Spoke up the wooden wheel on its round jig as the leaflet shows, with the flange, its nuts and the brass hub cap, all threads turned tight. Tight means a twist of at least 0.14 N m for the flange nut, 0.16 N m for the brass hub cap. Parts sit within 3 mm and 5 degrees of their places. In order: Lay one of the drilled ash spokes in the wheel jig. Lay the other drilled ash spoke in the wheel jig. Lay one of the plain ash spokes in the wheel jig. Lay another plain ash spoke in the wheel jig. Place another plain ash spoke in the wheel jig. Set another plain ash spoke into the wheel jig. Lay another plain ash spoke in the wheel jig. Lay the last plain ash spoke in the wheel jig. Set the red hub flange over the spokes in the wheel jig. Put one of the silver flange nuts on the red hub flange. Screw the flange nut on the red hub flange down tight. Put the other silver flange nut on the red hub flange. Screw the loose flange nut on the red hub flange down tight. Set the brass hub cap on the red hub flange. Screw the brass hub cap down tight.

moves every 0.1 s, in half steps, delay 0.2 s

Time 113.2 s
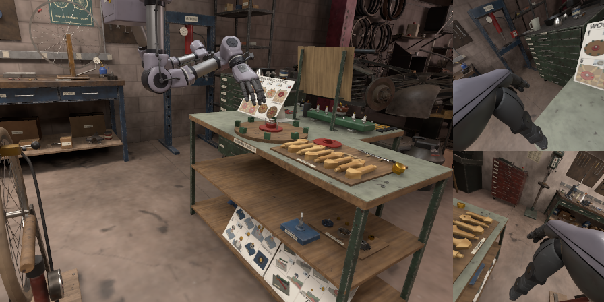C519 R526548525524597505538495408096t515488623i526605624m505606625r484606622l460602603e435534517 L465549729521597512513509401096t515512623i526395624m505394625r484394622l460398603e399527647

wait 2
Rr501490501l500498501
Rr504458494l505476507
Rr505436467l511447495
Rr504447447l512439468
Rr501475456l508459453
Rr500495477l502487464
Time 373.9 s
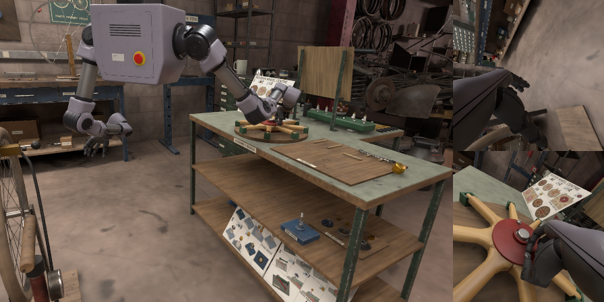C519 R572598633493599514500486599003t516533608i522558609m505543574r489540566l473538559e531563537 L328647610482585451584487448096t515512623i526395624m505394625r484394622l460398603e345582542

R500502496491584511500t501505498m500500497r500500497l500500498
R498502496491610513500m500500497l500500498
R498502496491620513500t501506497i499493496m500500497r500500497l500500498
R498502496489622513500t501507497i499492496m500500497r500500497l500501498
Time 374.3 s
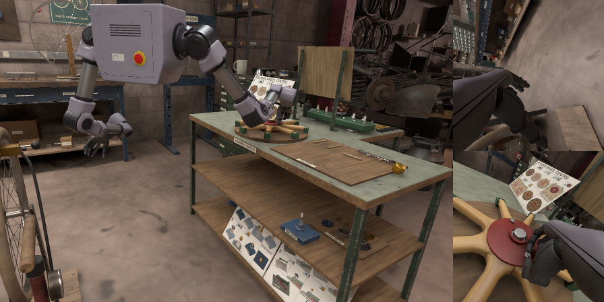C519 R572598633492599513528489595001t515535608i522558609m505544570r489540562l473538556e527567535 L329647610482585451584487448096t515512623i526395624m505394625r484394622l460398603e345582542

R498500498489622513500t501508496i499491495m500500497l500501498
R496500498489622513500t502509496m500500497r500501497l500501498
R496500498489622513500m500500497l500501498
R496500500488620516500m500501498
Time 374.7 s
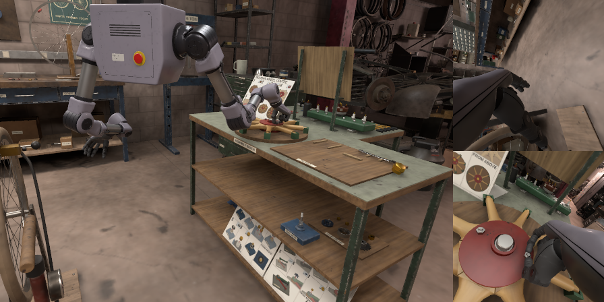C519 R572599632493599513591500542001t515534608i522557609m505544566r489540559l473539553e512573548 L328647610482585451584487448096t515512623i526395624m505394625r484394622l460398603e345582542

R496498502488618516500t502508496i499493496r500501499
R496496500491584509500t501503499i500498499
R498498500494536503500t501500500i500501500m500499501r500500501l500499501
Rt501499500i500501500r500499501
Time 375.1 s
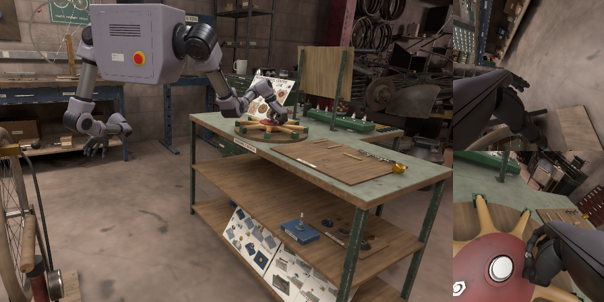C519 R571599632493599512590511458001t514535608i522556609m505544563r488541557l472539551e506563570 L328647609482585451584488448096t515512623i526395624m505394625r484394622l460398603e345582542

Rt500498500i500501500
R500498500500500500500i500501500
Rt500498500i500502500
Ri500502500
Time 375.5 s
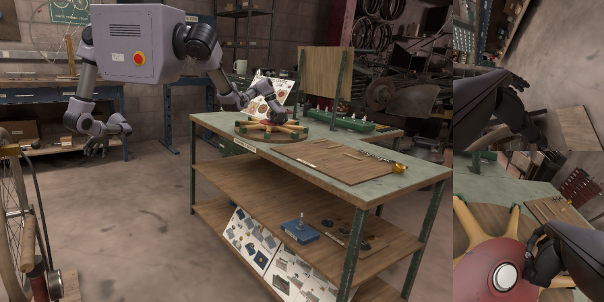C519 R571599632494599511582511444003t514533608i522558609m505543564r488541557l473539552e507560574 L328647610482585451584487448096t515512623i526395624m505394625r484394622l460398603e345582542

Rt501499500
Rm500500504r500500503l500500502
Rt501500500m500500506r500499505l500499504
Rt501500500i500501500m500500506r500499506l500499505
Rm500500506r500500505l500499505
